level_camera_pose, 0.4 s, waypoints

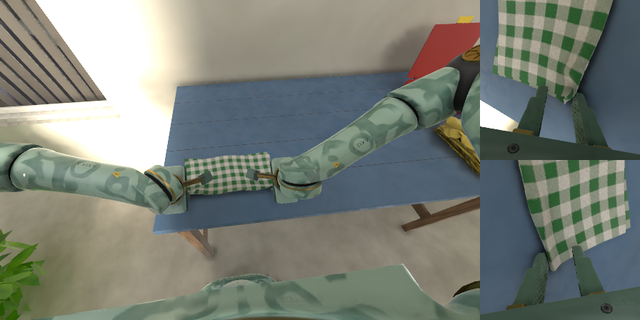R 105 483 260, -5 90 42, -10 -43 90, 31. L -164 483 236, -5 90 44, 10 44 -89, 30. Base. Head -7 54. Camera 509, 0 81 58, 100 0 0
R526621315495590542490457590031 L459621309495590544510544411030 B500500500 E500500

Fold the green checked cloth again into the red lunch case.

R527613311495593537490462592038 L459613305496592539510539409038 E500499
